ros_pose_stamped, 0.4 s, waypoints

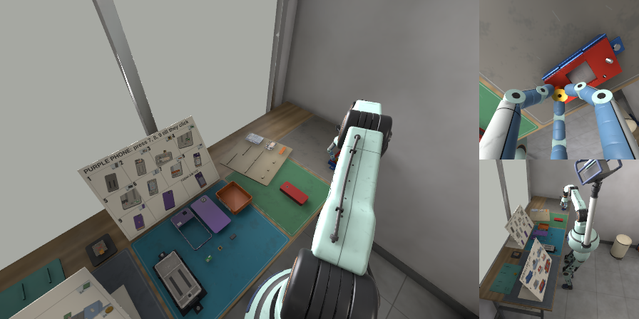R 217 -649 44, 0 2 -100, -92 -39 0, 18, tips 0 -17 146, 15 9 146, -14 8 146. Base. Camera 27 155 768, 50 -47 -72, -69 -73 0
pose: {position: {x: 0.2171, y: -0.6490, z: 0.0435}, orientation: {x: -0.835, y: 0.550, z: 0.006, w: 0.006}}
gripper: {position: 0.0177}
thumb: {thumb_x: 0.0000, thumb_y: -0.0167, thumb_z: 0.1459}
index: {index_x: 0.0153, index_y: 0.0090, index_z: 0.1455}
middle: {middle_x: -0.0138, middle_y: 0.0082, middle_z: 0.1457}
base: {forward: 0.0000, left: 0.0000, turn_left: 0.000}

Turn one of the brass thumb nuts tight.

pose: {position: {x: 0.2171, y: -0.6491, z: 0.0441}, orientation: {x: -0.497, y: 0.867, z: 0.002, w: 0.004}}
gripper: {position: 0.0030}
thumb: {thumb_x: 0.0000, thumb_y: -0.0012, thumb_z: 0.1381}
index: {index_x: -0.0028, index_y: -0.0024, index_z: 0.1344}
middle: {middle_x: 0.0049, middle_y: -0.0033, middle_z: 0.1336}
base: {forward: -0.0002, left: -0.0002, turn_left: 0.000}
